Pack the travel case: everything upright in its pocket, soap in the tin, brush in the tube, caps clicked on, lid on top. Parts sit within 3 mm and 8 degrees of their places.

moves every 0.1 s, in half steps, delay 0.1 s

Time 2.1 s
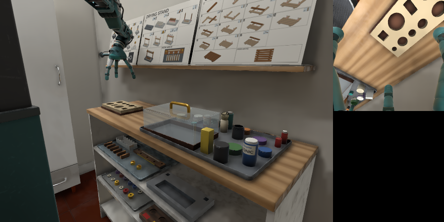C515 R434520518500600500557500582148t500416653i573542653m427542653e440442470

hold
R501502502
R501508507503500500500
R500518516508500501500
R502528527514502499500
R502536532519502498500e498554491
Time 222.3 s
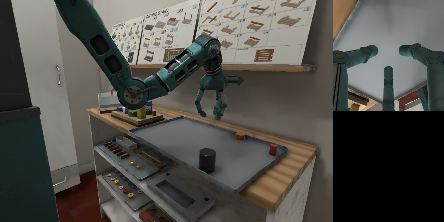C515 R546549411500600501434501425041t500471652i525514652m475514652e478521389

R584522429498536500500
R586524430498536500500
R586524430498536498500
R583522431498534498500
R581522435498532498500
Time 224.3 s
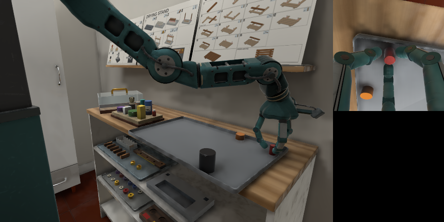C515 R582565381499600499406499466025t500479652i518510652m482510652e500503380

R500500500t500504500i496498500m504497500
Rt500504500i496498500m505497500
Rt500504500i496498500m505497500
Rt500505498i493496497m507496496
Rt500516491i479488486m521488485
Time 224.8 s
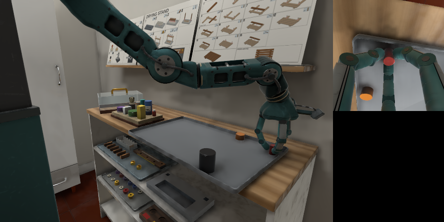C515 R582565381500600499406500466016t500484653i515508653m487508654e500503380

Rt500526483i468481473m532482473
Rt500528481i465480470m533481471
R498498502t500527482i466480471
R491488506500498500500m532482473
R483474515500496500500
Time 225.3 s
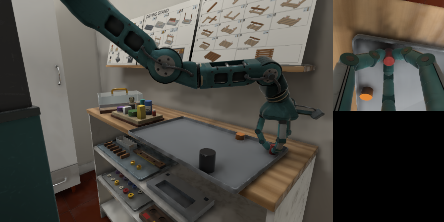C515 R582565382500600499406499466012t500486651i513508652m489506651e499504380

R468454529500490500500
R454440541500486500500
R440436554500482500500
R432438561500480502500
R425448568500478502500
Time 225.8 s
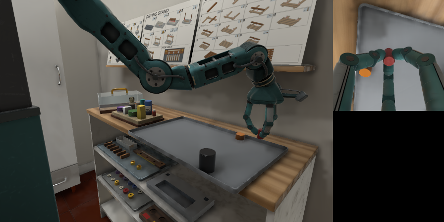C515 R571551391501600499410501456012t500486651i513508652m489506651e490513385

R420458571502476502500
R418470575502474502500
R417476577500474502500
R415482576500474502500
R415486576499474504500
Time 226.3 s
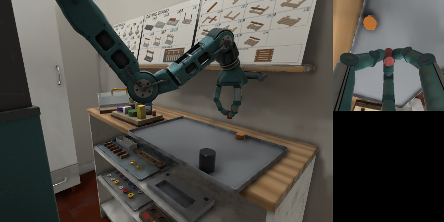C515 R551542410501600499422501438012t500486651i513508652m489506651e479520392

R415488578501474504500
R417490579502474502500
R417492579502474502500
R417494577500474502500
R420494573500474502500
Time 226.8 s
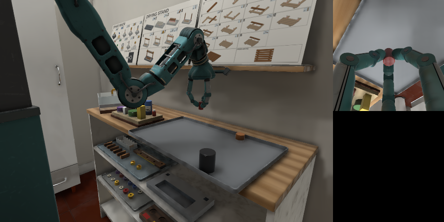C515 R529539429500600499438500422012t500486651i513508652m489506651e470525399

R422494572500476500500
R425496570502478502500
R425496570502478502500i466479470m531482474
R427496568502478502500
R427498568500476500500
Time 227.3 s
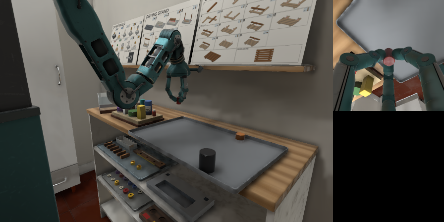C515 R509538448500600499456500410012t500486651i513508652m489506651e462526405

R429500569500476500500
R431502569502478502500
R433506569502480502500
R438510566502480500500i466479470
R450510552500484500500i466479470
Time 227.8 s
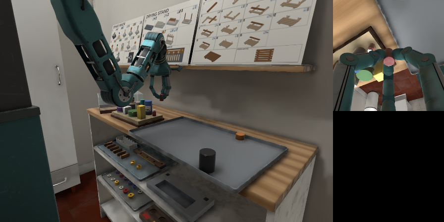C515 R491539466500600499475499403012t500486651i513508652m489506651e455526412

R465508536500488500500i466479470m531483474
R480504519i466479470m531483474
Ri466479470m531483474
R500500500502500502500i466479470m531483475
Ri466479470m531483475
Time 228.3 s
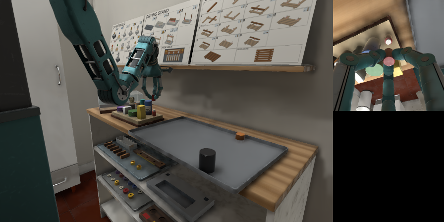C515 R484540472501600499482499402012t500486651i513508652m489506651e454526414

Ri466479470m531483475
R500504500i466479470m531483475
R500528500500500498500i466479470m531483475
R502554500503500496500i466479470m531483475
R500558500i466479470m531483475
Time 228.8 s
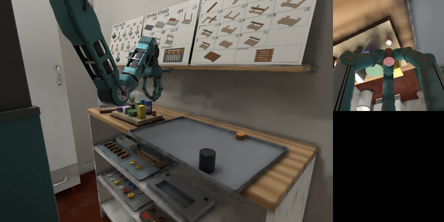C515 R484544472500600500482500402012t500486651i513508652m489506651e452527411

R500544498i466479470m531483475
R500528500i466479470m531483475
R500516500i466479470m531483475
R500512500t501527482i466478469m531483475
R500514500t501527482i466478469m531483475
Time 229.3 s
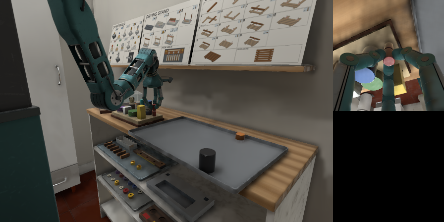C515 R485553472501600501482501402012t500486651i513508652m489506651e449529407

R500514500t501526482i466478469m531483475
R500518500t501526482i467479470m531483475
Ri467479470m531483475
R500514500t501526483i467479471m531483475
R500506500t501526483i467479471m531483475
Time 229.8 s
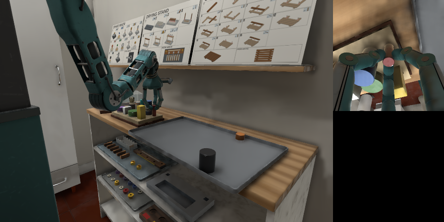C515 R484554472502600501482502402012t500486651i513507651m489506651e449529407

R500498500t501526483i467479471m531483476
R502494500t501526483i467479471m531483476
R502492500t501527483i467479471m531483476
R500492500t501527483i467479471m531483475
Rt501527483i467478471m531483475
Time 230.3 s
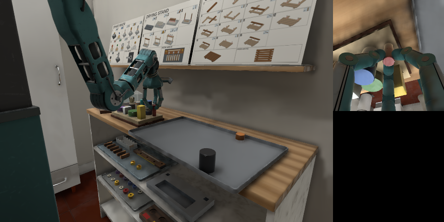C515 R485553472501600501482501402012t500486651i513507651m489506651e450529407

Rt501527483i467478471m531483475
Rt501527483i467478471m531483475
Rt501521488i474483480m525487483
R500502500t500507497i490493495m509495496
R500504500t500499500i500500501m499500500
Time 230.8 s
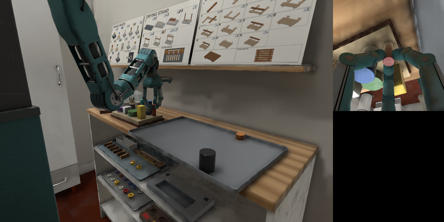C515 R485552472501600501482501402012t500485651i513508651m489507651e450529407

R500504500t500499500i501500500
Rt500499499i501501499m499501499
Rt500498499i501501498m499501499
Rt500494500i504503499m494504500
Rt500488501i510506501m487507501
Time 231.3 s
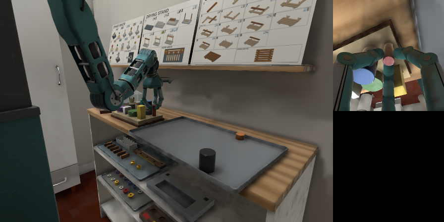C515 R485553472501600501482501402019t500482651i516509651m486508651e449529407

Rt500490501m489506501
hold
hold
R502490502
R506480501
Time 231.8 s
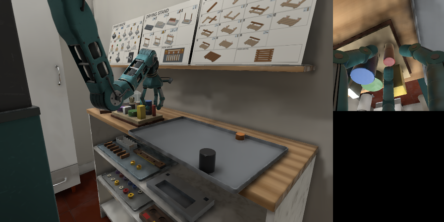C515 R485553472501600501482501402042t500471652i525515652m475515652e450529407

R511468494500498498500
R518460479500496498500
R531454461502494498500
R547456443505492497500
R563472430505490497500
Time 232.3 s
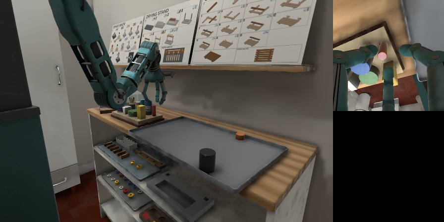C515 R490543467503600502485503401042t500471652i525515652m475515652e454528408

R575492422503488494500
R581510419503488494500
R583518421503490494500
R584524426503490494500
R586526430501490492500
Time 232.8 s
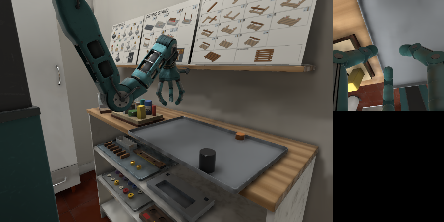C515 R510543447507600507495507400042t500471652i525515652m475515652e461528399

R583526435501490492500
R582524439501492494500
R581524443501492494500
R583524446501492494500
R589524447501490494500
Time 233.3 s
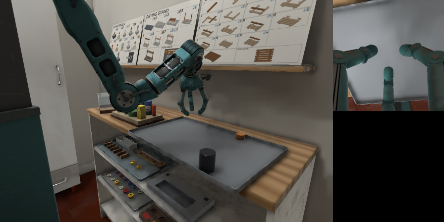C515 R531550431511599510504509400042t500471652i525515652m475515652e470525393

R595524446501490494500
R599524446501490494500
R600524449501490494500
R595524456501490496500
R584522460501492496500
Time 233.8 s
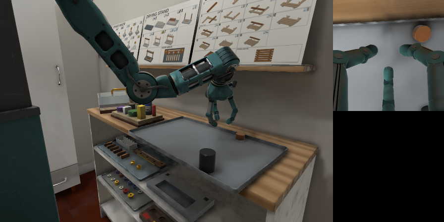C515 R556557418514598512514510401042t500471652i525515652m475515652e488514388

R562516472499494496500
R542510483
R520504491
R505502497500500498500
R498500500
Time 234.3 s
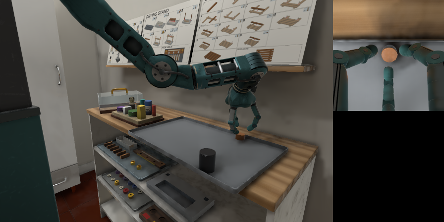C515 R569560412515598513517510402042t500471652i525515652m475515652e497507386

hold
hold
hold
R498516498
R498530498
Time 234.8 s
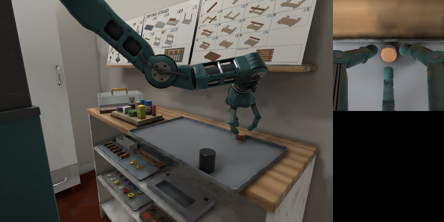C515 R569561412516598513518510402042t500471652i525515652m475515652e496507386

R498532498
R500522498
R500512498
R500504500
hold
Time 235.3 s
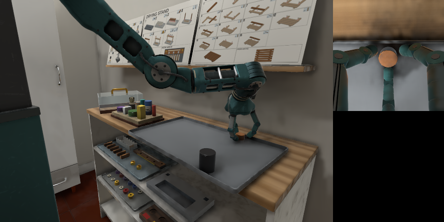C515 R568566412516598513517510402042t500471652i525515652m475515652e496507386

hold
R498502500t500504500i495497500m504498500
R500504500t500510500i491495500m509495500
R500504500t500503499i495497498m505497498
Rt500513495i483490491m517490492
Rt500522489i472484481m528484482
Rt500528484i466480475m534480475
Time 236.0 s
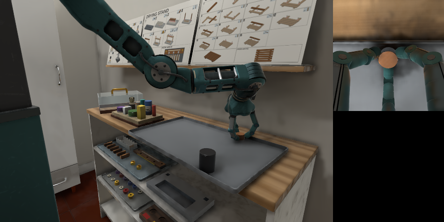C515 R568567411516598513517510402026t500478651i518510650m482511651e496507386

Rt500527485i468481477m533481476
R498498502
R489488504
R478476508
R459460515500498502500
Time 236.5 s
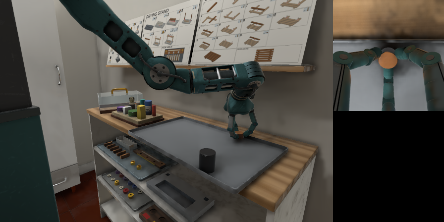C515 R566564412516598513518510402025t500479651i517510650m482511651e494509386

R441448522
R423446531497496504500
R412454537497494504500
R409468543497494504500
R410480547
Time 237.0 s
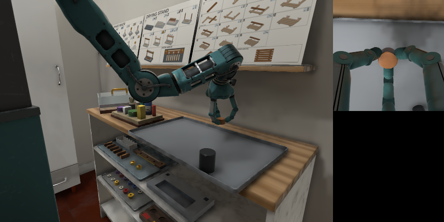C515 R547552420514598512521509403025t500479651i517510650m482511651e481520390

R414488552498496502500
R415490554498494502500
R416488560499494504500
R415484566499494504500i469482478m532480476
R414482570500494502500m532480476
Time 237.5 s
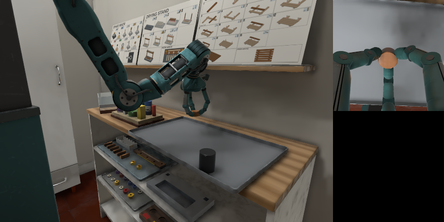C515 R525549435512599511525507404025t500479651i517510650m482511651e468526395

R414480572500494502500i470482478m532480476
R418478575500494502500i470482478m532480476
R417476577499492504500t500527484i470482478m532480476
R419476577499494504500i470482478m532480476
R421478577500494502500i470481478m532480476
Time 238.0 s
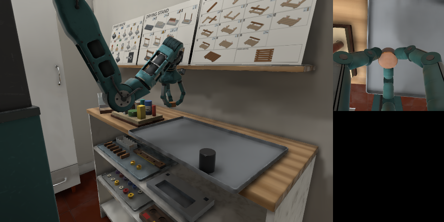C515 R503543455510599510531506405025t500479650i517510650m482511651e460528402

R421480579500494502500t500527485i470481479m532479476
R421480579500492502500i470481479m532479476
R421482581499492504500i470481479m532479476
R421486581497494504500i470481478m532479476
R421492581498494502500i470481478m532479476
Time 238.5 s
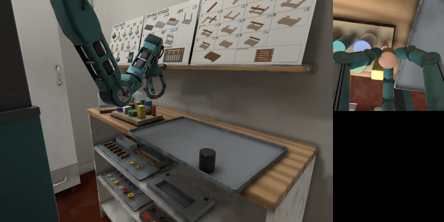C515 R482538475508599508536505407025t500479651i517510651m482511651e455525414

R421496581500494502500i470481478m532479476
R425504578499494504500i470481479m532479476
R433508571499494504500i470481479m532479476
R447512556500494502500i470481479m532479476
R463510538i470481478m532479476
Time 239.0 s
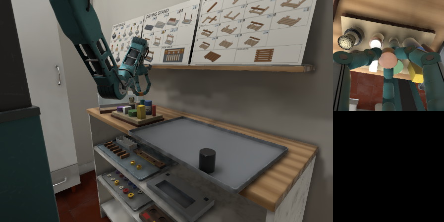C515 R464539494506600507541504409025t500479651i517510651m482511651e449522425

R482506519502498500500i470481478m532479476
Ri470481478m532479476
Ri470481479m532479476
R500500498i470481479m532479476
Ri470481479m532479476
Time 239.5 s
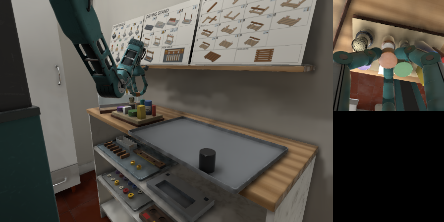C515 R462540497505600508541505409025t500479651i517510651m482511651e448522425

Ri470481478m532479475
R500514500504500501500i470481478m531478475
R500540500508500501500i470481478m531478475
R502550498510500502500i470481478m531478476
R502538498i470481479m531478476
R500520500i470481479m531478476
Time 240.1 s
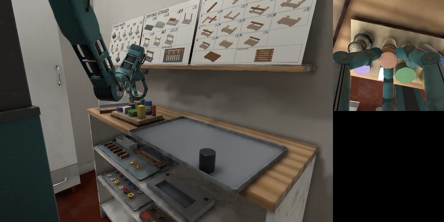C515 R462548497505599513541510409025t500479651i517510651m482511651e447525419

R500510500i470481478m531478475
R500508500t500527484i470481478m531478475
R500510500i470481478m531478475
R500514500i470481479m531478476
R500518500i470481479m531478476
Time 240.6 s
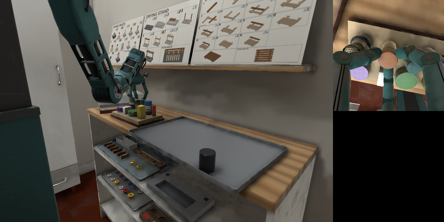C515 R462550497505599513541510410025t500479650i517510651m482511650e447525418

R500520500i470481479m531478476
Ri470481479m531478476
R500512500i470481479m531478476
R500504500i470481479m531478476
R500498502i470481479m531478476
